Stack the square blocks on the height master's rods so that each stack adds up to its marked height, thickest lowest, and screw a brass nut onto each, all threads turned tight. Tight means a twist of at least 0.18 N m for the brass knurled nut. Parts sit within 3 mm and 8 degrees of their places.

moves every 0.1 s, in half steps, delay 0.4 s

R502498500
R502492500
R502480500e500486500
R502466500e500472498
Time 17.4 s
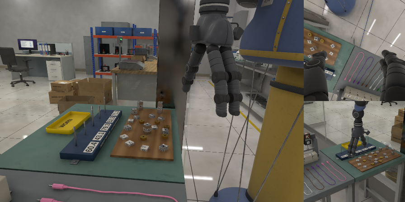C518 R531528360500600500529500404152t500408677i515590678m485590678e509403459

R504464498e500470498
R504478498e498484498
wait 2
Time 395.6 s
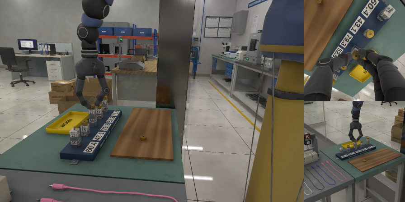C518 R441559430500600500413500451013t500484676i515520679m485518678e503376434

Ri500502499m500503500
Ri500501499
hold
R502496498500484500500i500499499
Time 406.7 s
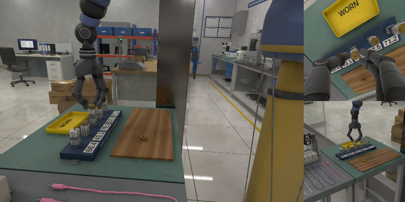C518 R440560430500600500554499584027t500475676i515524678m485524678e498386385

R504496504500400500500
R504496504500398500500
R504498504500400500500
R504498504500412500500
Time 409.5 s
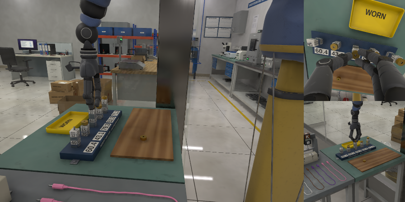C518 R441560429501600499505501600010t500483676i515519677m485512677e498390380

R497496508500602500500
R499496508500604500500
R499498510502606500500
R501498510502606500500
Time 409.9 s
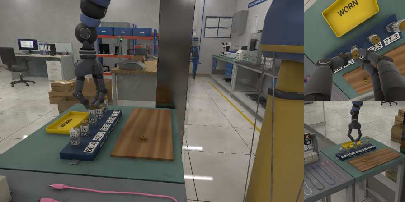C518 R440560429500600500578500563010t500483676i515519677m485512677e498385387

R503496510500606500500
R503498510500606500500
R505498510500604500500
R507496511500604500500
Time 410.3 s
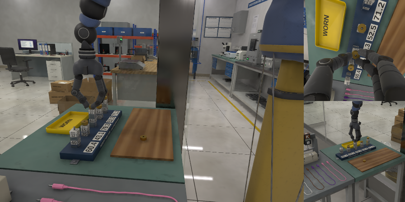C518 R439560429500600500599500489010t500483676i515519677m485513677e498382395

R507498511500606498500
R507498509500610498500
R509496509500600498500
R509498507500580500500
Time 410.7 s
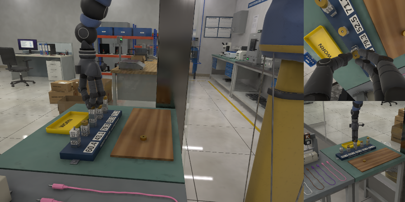C518 R439560430499600499570500429010t500484676i515519677m485513677e499379402

R508498505502564500500t500521489i500481492m500481491
R508498505502556498500
R506500502500554498500t500518491i500481493m500479491
R506504504500556498500t500511495i500485495m500487495
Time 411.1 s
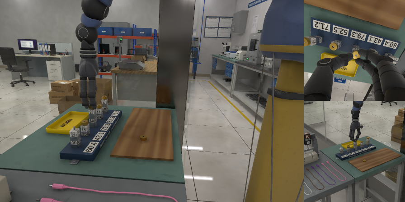C518 R439560431500600499503499400009t500486675i515520678m485515678e500377413

R506504504500556500500t500512494i500484494m500487494
R506506504500556500500m500487494
R506506504500546500500t500513493i500484494
R504506504500524498500
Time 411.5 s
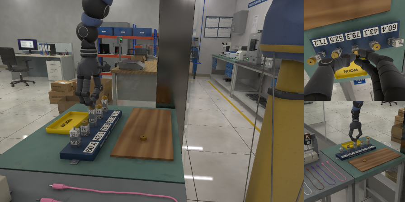C518 R440559431500600500462500408000t500493672i515518677m485510676e501376420

hold
R504506504502504500500
hold
hold
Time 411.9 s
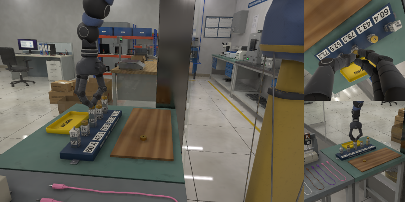C518 R440559431499600499433499426000t500493672i515518677m485509676e502375427

Rt500511494i500485494m500489495
Rt500501499i500493497m500499498
Rt500488503i500502500m500510501
Rt500482504i500506501m500515502
R504504504t500479505i500507502m500517503
Rt500483504i500507502m500514503
